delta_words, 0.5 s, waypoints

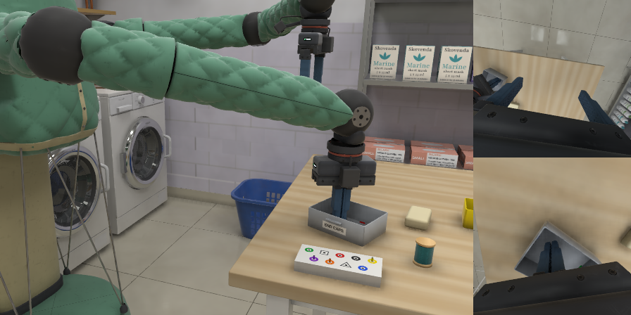R 208 342 772, -1 100 0, 100 1 8, 2. L 185 111 1048, 0 100 0, 42 0 91, 110. Camera 1157, 0 28 96, 100 -1 0

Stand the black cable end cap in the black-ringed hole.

R up 23 tipaway 0 open 2 L right 1
